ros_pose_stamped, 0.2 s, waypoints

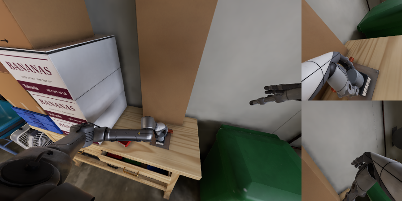R 570 -252 564, 53 60 -60, 77 -64 4, 104, tips 9 -10 133, 25 112 135, 7 113 135, -11 113 131. L 597 109 84, -2 -1 -100, -85 53 1, 53, tips 13 -16 134, 26 -85 136, 7 -85 136, -11 -44 71. Camera 137 29 789, 74 26 -62, 33 -94 0
right_pose: {position: {x: 0.5705, y: -0.2522, z: 0.5640}, orientation: {x: -0.807, y: -0.388, z: -0.410, w: 0.173}}
right_gripper: {position: 0.1037}
right_thumb: {thumb_x: 0.0088, thumb_y: -0.0099, thumb_z: 0.1331}
right_index: {index_x: 0.0249, index_y: 0.1122, index_z: 0.1349}
right_middle: {middle_x: 0.0065, middle_y: 0.1127, middle_z: 0.1354}
right_ring: {ring_x: -0.0114, ring_y: 0.1131, ring_z: 0.1314}
left_pose: {position: {x: 0.5967, y: 0.1091, z: 0.0842}, orientation: {x: 0.483, y: -0.876, z: -0.001, w: 0.011}}
left_gripper: {position: 0.0532}
left_thumb: {thumb_x: 0.0128, thumb_y: -0.0157, thumb_z: 0.1341}
left_index: {index_x: 0.0255, index_y: -0.0854, index_z: 0.1355}
left_middle: {middle_x: 0.0067, middle_y: -0.0847, middle_z: 0.1358}
left_ring: {ring_x: -0.0107, ring_y: -0.0436, ring_z: 0.0709}

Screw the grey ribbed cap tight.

right_pose: {position: {x: 0.5706, y: -0.2535, z: 0.5637}, orientation: {x: -0.807, y: -0.388, z: -0.410, w: 0.173}}
left_pose: {position: {x: 0.5975, y: 0.1093, z: 0.0835}, orientation: {x: 0.557, y: -0.830, z: 0.000, w: 0.003}}
left_gripper: {position: 0.0447}
left_thumb: {thumb_x: 0.0138, thumb_y: -0.0197, thumb_z: 0.1341}
left_index: {index_x: 0.0255, index_y: -0.0804, index_z: 0.1355}
left_middle: {middle_x: 0.0067, middle_y: -0.0787, middle_z: 0.1348}
